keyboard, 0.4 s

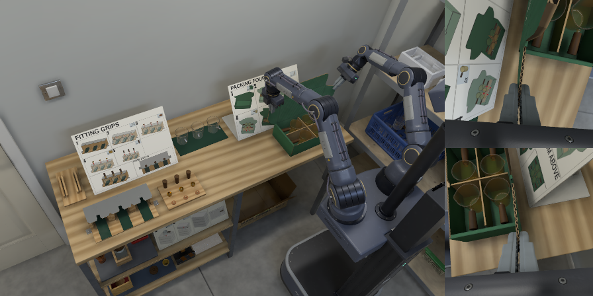R 650 1258 1477, -53 82 -21, -37 0 93, 2. L 301 1257 1288, 11 99 8, 57 0 -82, 2. Base. Camera 2323, 4 77 64, 100 -5 0

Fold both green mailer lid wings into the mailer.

R> d3 s17 e15 L> d12 f1 s11 q16
